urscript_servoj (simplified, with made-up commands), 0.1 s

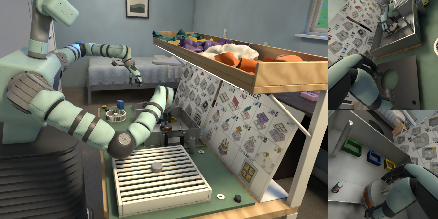R joints 64 31 -34 90 86 -89 18, 585 -39 50, 1 0 -100, 52 86 1, 61, tips 13 3 105, 17 76 106, 3 76 106. L joints 57 93 -38 114 122 -63 2, 499 285 145, 1 0 -100, -64 77 0, 19, tips 14 -17 90, 14 -61 92, 5 -36 62. Torso joints 158. Base. Camera 296 -978 521, 27 89 -37, 96 -27 4
right: servoj([1.1136, 0.5417, -0.5865, 1.5672, 1.4948, -1.5460, 0.3062])
right: rq_move(63)
right: set_thumb([0.013, 0.003, 0.105])
right: set_index([0.017, 0.076, 0.106])
right: set_middle([0.003, 0.076, 0.106])
left: servoj([0.9929, 1.6186, -0.6580, 1.9942, 2.1272, -1.0997, 0.0412])
left: rq_move(195)
left: set_thumb([0.014, -0.017, 0.090])
left: set_index([0.014, -0.061, 0.092])
left: set_middle([0.005, -0.036, 0.062])
set_torso([0.158])
set_base([0.000, 0.000, 0.0000])

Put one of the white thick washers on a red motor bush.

right: servoj([1.1515, 0.5580, -0.5832, 1.5791, 1.5361, -1.5807, 0.3442])
right: set_thumb([0.013, 0.002, 0.105])
left: rq_move(194)
left: set_index([0.013, -0.061, 0.092])
left: set_middle([0.005, -0.037, 0.062])
